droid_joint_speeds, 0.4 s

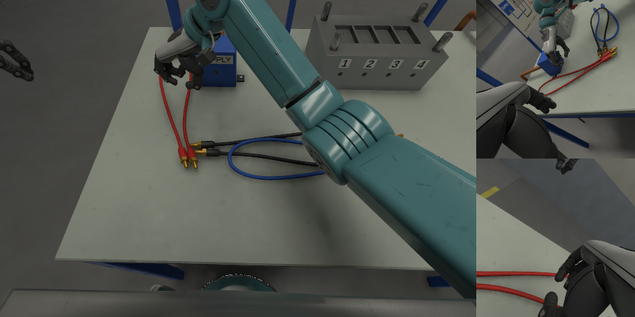R joints 72 -15 -37 61 44 -83 -24, 563 133 72, 1 0 -100, 31 95 0, 10, tips 18 29 106, 18 65 108, 6 43 74. L joints 39 69 5 101 97 -96 -31, 450 420 165, 0 0 -100, -65 76 0, 96, tips 15 12 123, 21 -104 125, 4 -107 125. Torso joints 232. Base. Head 1 59. Camera 167 1 420, 51 1 -86, 2 -100 0

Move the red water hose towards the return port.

[0.09, 0.00, -0.11, -0.32, 0.30, 0.14, -0.39, 0.89, 0.000, 0.000, 0.000, 0.000, -0.003, 0.000, 0.000, 0.000, 0.000, 0.00, 0.00, 0.00, 0.00, 0.00, 0.00, 0.00, 0.00, 0.000, 0.000, 0.000, 0.000, 0.000, 0.000, 0.000, 0.000, 0.000, 0.001, 0.000, 0.000, 0.000, 0.00, 0.00]
